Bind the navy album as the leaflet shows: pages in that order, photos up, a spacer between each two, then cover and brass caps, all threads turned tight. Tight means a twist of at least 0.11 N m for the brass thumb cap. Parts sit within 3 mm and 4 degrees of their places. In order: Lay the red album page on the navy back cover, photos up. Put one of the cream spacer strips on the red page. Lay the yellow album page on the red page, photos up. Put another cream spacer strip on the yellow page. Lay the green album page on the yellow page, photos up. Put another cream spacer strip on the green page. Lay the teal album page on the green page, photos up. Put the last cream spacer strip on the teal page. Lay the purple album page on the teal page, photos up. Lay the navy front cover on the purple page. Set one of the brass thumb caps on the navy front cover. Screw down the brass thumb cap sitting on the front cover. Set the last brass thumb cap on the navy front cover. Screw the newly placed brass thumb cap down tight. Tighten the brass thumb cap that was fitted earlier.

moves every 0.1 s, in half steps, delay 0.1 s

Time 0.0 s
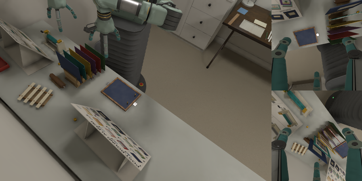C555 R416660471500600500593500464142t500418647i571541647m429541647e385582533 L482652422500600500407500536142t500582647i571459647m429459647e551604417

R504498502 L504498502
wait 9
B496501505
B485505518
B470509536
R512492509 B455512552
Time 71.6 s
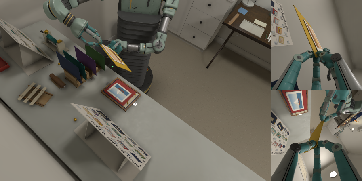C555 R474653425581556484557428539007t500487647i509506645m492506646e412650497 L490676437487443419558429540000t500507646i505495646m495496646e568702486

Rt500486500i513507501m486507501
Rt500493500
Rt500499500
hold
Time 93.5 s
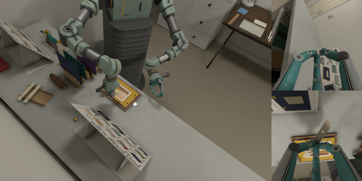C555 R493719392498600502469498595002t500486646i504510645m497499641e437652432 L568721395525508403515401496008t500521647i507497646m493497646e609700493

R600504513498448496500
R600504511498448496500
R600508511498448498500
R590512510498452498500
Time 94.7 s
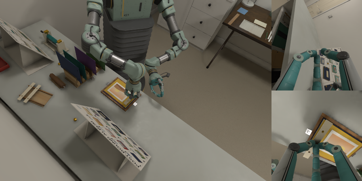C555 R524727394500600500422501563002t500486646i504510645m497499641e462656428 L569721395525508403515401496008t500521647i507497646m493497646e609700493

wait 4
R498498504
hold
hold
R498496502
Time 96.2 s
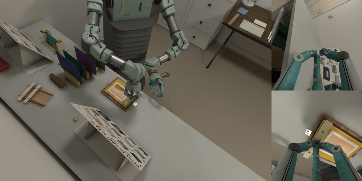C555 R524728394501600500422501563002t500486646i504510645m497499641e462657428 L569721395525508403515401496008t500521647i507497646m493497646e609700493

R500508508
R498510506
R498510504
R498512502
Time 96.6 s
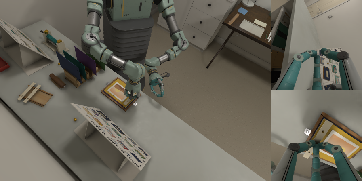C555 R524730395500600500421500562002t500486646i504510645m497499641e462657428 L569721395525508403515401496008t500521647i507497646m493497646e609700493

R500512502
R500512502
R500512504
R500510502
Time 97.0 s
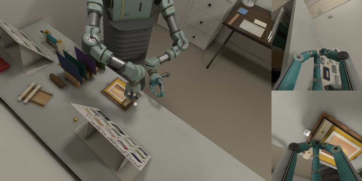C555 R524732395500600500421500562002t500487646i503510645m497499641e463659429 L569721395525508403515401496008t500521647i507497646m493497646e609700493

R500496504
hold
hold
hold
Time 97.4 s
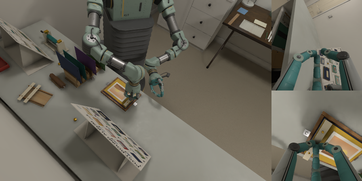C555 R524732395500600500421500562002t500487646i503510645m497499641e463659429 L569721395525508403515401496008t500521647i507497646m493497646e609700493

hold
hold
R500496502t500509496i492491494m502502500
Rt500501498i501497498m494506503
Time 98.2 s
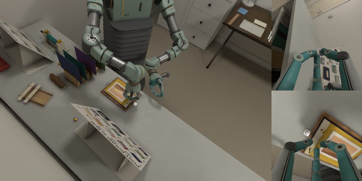C555 R524732395500600500421500562027t500476646i515514646m482510646e463659429 L569721395525508403515401496008t500521647i507497646m493497646e609700493

hold
hold
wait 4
R498494504
R498486504
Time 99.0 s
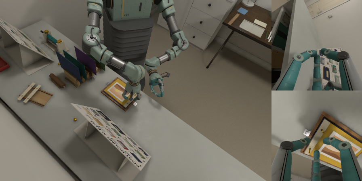C555 R524732395500600500421500562040t500472646i524514647m476513647e463659429 L569721395525508403515401496008t500521647i507497646m493497646e609700493

R498472504
R498454506500502498500
R497438512500504496500
R493430526500508490500
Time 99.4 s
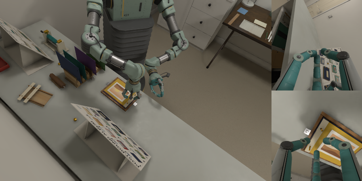C555 R523728396500600500422500562040t500472646i524514647m476513647e462657428 L569721395525508403515401496008t500521647i507497646m493497646e609700493

R486430539501514484500
R475436555501522476500
R465444564501530470500
R457446570504534468500
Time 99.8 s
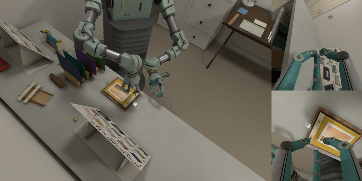C555 R521718401509600499427507568040t500472646i524514647m476513647e453653429 L569721395525508403515401496008t500521647i507497646m493497646e609700493

R449450570506536466500
R441450567508536468500
R433450561508536468500
R425450559510538468500
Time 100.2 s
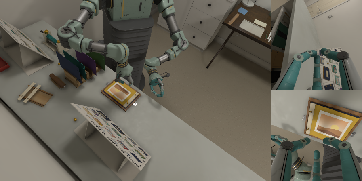C555 R514710411526597498443517581040t500472646i524514647m476513647e434655433 L568721395525508403515401496008t500521647i507497646m493497646e609700493

R417448552509538470500
R408450550511538471500
R400448545513540473500
R394450543513540473500
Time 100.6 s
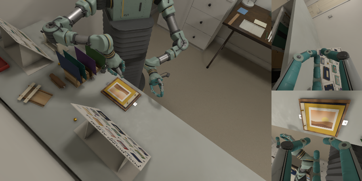C555 R501703419541591496464520591040t500472646i524514647m476513647e414657442 L568721395525508403515401496008t500521647i507497646m493497646e609700493

R388450541515540475500
R382452540515540477500
R376452538515540479500
R370454538515542481500
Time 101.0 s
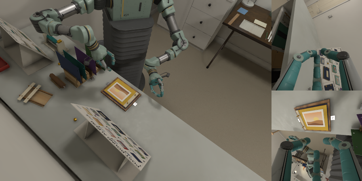C555 R484695425552585493487516598040t500472646i524514647m476513647e394656458 L568721395525508403515401496008t500521647i507497646m493497646e609700493

R368456540515542485500
R368460544515542487500
R372464546515542489500
R380470548512540493500
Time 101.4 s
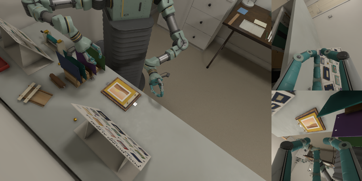C555 R464689430557581487511508599040t500472646i524514647m476513647e379648481 L568721395525508403515401496008t500521647i507497646m493497646e609700493

R396476547510536494500
R420482540508528496500e479470599
R444488531506520498500e489484568
hold
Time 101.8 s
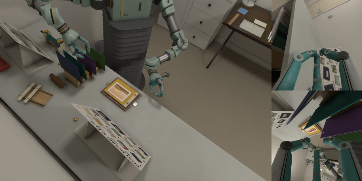C555 R449686436556580481528503596040t500472646i524514647m476513647e372640502 L568721395525508403515401496008t500521647i507497646m493497646e609700493

hold
R496496506
hold
hold
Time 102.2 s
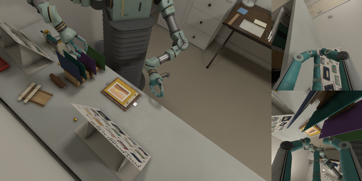C555 R445685438556581480532501595040t500472646i524514647m476513647e371640507 L568721395525508403515401496008t500521647i507497646m493497646e609700493

hold
hold
R502498502
R504498502
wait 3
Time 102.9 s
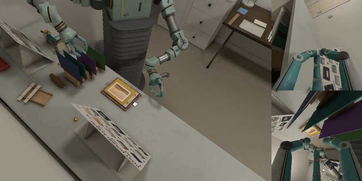C555 R445685438556581480532501595040t500472646i524514647m476513647e371640507 L568721395525508403515401496008t500521647i507497646m493497646e609700493

hold
B498504493
B493512478
B487523460
B482532445
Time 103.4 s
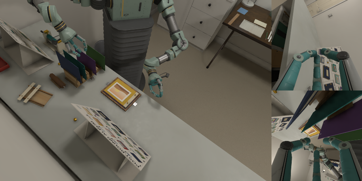C555 R443686440555581479535500594040t500472646i524514647m476513647e372640512 L566721394522508403515401495008t500521647i507497646m493497646e609700492

B479538435
B478540430
B479540431
B481535439
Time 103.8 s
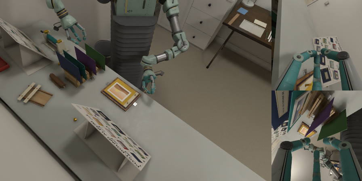C555 R438685467551581469550501586040t500472646i524514647m476513647e379640548 L551720400505508400514401493008t500521647i507497646m493497646e610700488

B485527452
B490517469
B496508486
hold
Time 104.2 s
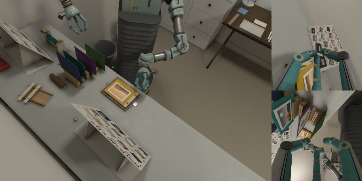C555 R437685486546581463562501579040t500472646i524514647m476513647e390640576 L540721405492508401513401491008t500521647i507497646m493497646e609700484

hold
hold
hold
hold
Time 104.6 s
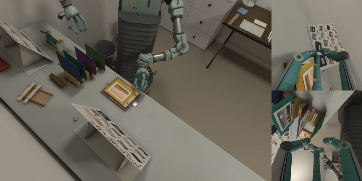C555 R436686486546581463563501578040t500472646i524514647m476513647e390640577 L538721404491508401512401491008t500521647i507497646m493497646e609700483

hold
hold
hold
hold
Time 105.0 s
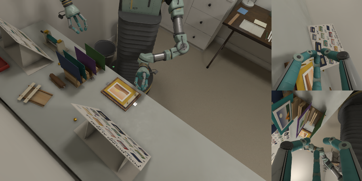C555 R437685487546581462562501578040t500472646i524514647m476513647e390640577 L538721405491508401513401491008t500521647i507497646m493497646e609700484

hold
hold
R504502500502500502500 L493490512496498504500t500499500i511494500m490494500
R502510496504500502500 L483480521494496508500t500507500i518490500m483489500
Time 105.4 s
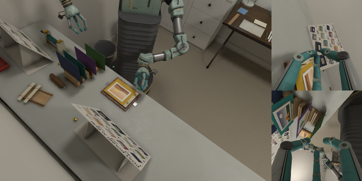C555 R437685487546581462562501578040t500472646i524514647m476513647e390640577 L538721405491508401513401491008t500521647i507497646m493497646e609700484

R502522494506500502500 L462464540485494513500m484490501
R502532494506498502500 L443450555479494519500
R504542496 L424438573471494527500e425540516
R504546498 L414432580465494530500e409544522
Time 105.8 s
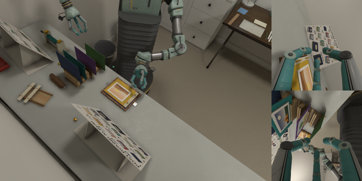C555 R437688486545582465562500578040t500472646i524514647m476513647e390640575 L534717409493502400518402497037t500527647i523487646m477487647e605703485

R504548500 L406428586460496532500e401544525
R504546504496500500500 L402426585459500530500e399540527
R504538508494502500500 L402424585459506528500e403532525
R504528510 L402424583457512526500e409520522
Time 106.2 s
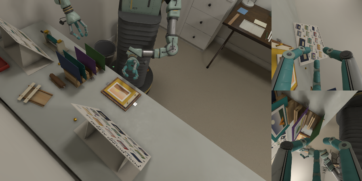C555 R437695486545582466562499579040t500472646i524514647m476513647e390641573 L522707420496485401531406513039t500528647i524487646m476486647e591709488

R502516508496502500500 L406424586457518524500e419510518
L410422586457522520500e429502511
R502500502498500500500 L420422582461524518500e444496505
L430428577465526514500e456490498
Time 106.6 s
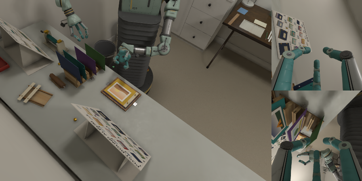C555 R437700487545581463562501578040t500472646i524514647m476513647e390640575 L506695433494463407545416531040t500528647i524486646m476486647e579712491

L447438564473522511500
L462452550480518507500
L479468531
hold
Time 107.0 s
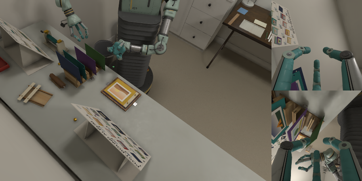C555 R437700486545581463562501578040t500472646i524514647m476513647e390640575 L494684445486445418556427539040t500528647i524486646m476486647e573711491

hold
hold
hold
R504500500t500503500i497498500m504498500
R506504498t500504500i496497500m505498500
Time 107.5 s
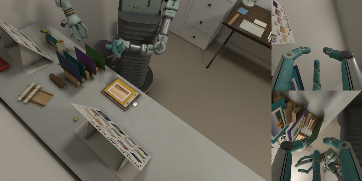C555 R437700486545581463562501578040t500472646i524514647m476513647e390640575 L493682447484443419557428539040t500528647i524486646m476486647e572711491

R512512495m505498500
R516520493t500504500i496497500m505497500
R521526489t500504500i496498500m505497500
R521530487t500504500i496498500m505497500
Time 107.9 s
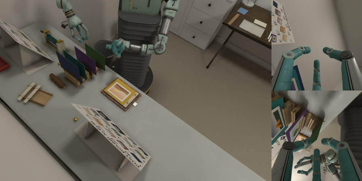C555 R438702485545581463562501578029t500477646i519511647m482511647e390641573 L493682447484443419557428539040t500528647i524486646m476486647e573711491

R521530487t500504501i496498500m505497500
R521528489t500504501i496498500m505497500
R518522491t500504500i496497500m505497500
R514516493t500506500i496497500m505497500
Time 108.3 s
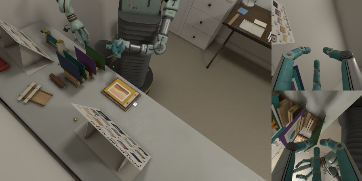C555 R441707483545581463562501578018t500482647i515509647m487507647e389643569 L493682447484443419557428539040t500528647i524486646m476486647e573711491

Rt500506500i496497500m505497500
Rt500505500i495498500m505497500
Rt500506500i495498500m505497500
Rt500506500i495498500
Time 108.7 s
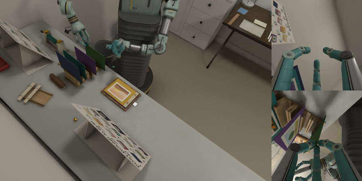C555 R442709482545581463562501578006t500488647i510506647m493504647e389644567 L493682447484443419557428539040t500528647i524486646m476486647e573711491

Rt500500499i495497500m504498499
Rt500502499
Rt500512493i487492491m516490489
Rt500523487i476486480m527484478
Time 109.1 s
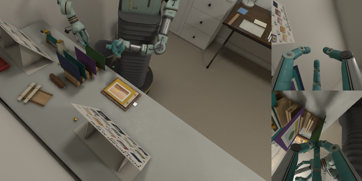C555 R442709482545581463562501578002t500489647i507504648m494504648e389644567 L493682447484443419557428539040t500528647i524486646m476486647e573711491

Rt500529481i469482469m534480467
R502496502i470483471
R502488502t500525484i473484475m531482472
R502478502t500520488i479487482m525485479
R504460496502502498500
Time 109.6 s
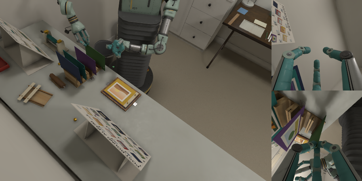C555 R442709482546581463562501578000t500492646i505503646m495504647e389644567 L493682447484443419557428539040t500528647i524486646m476486647e573711491

R511444488504504496500
R519430471508506492500
R530422451513510487500i478487482
R541422428517514481500i477486481m526484478
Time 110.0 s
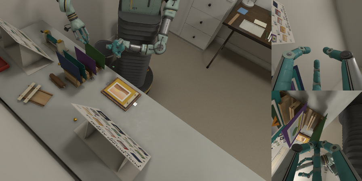C555 R443702481546581464564498577000t500491646i506504646m495504647e389644566 L493682447484443419557428539040t500528647i524486646m476486647e573711491

R548424412521518477500t500521487
R551424400523518473500i476486480m527483477
R551424396523520473500t500522486i475486479m527483476
R547422394523518473500i475485479m528483476
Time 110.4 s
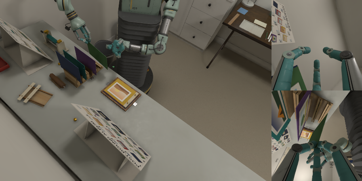C555 R450691468552579468569484571000t500491646i506504646m495504647e388648551 L493682446484443419557428539040t500528647i524486646m476486647e573711491

R545422394523518473500t500524484i473484476m530482473e530514369
R543422392523518473500e538502370
R541422392523516473500t500526483i471483474m531481471
R539422390521516473500i471483473m532481469
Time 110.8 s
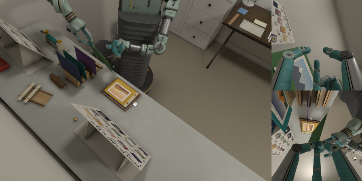C555 R456679452560575472571465561000t500492646i505504646m495504647e393652530 L493682447484443419557428539040t500528647i524486646m476486647e572711491

R537422392521514473500t500526482m532480469
R541420400521512471500
R546418410523510471500
R553420430523506469500
